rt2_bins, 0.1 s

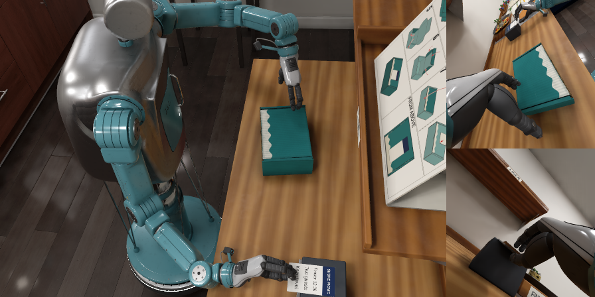R 469 -490 938, 93 -13 -34, 33 -5 94, 14, tips 16 29 124, 21 58 125, 4 59 125. L 501 107 1000, -5 13 -99, -34 93 14, 96, tips 16 12 123, 21 -106 124, 4 -106 125. Base. Camera 420 -953 1977, -10 65 -76, 99 4 -10

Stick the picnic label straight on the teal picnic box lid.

0 128 128 128 128 128 128 241 128 129 128 128 127 128 128 127 128 128 128 128 128 128 128 0 128 128 128 128 128 128 128 128 128 128 128 128
